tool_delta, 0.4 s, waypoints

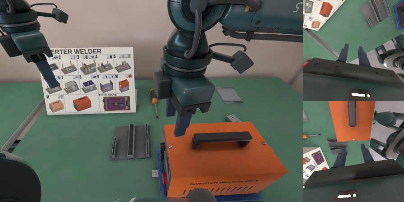R 50 227 198, -1 100 -1, 23 -1 -97, 45. L -262 199 312, 0 100 -1, 68 0 -74, 30. Base. Head 17 41. Camera 1296, 0 66 75, 100 0 0

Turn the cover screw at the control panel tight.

R500499481500500500500 L500500500 B500500500
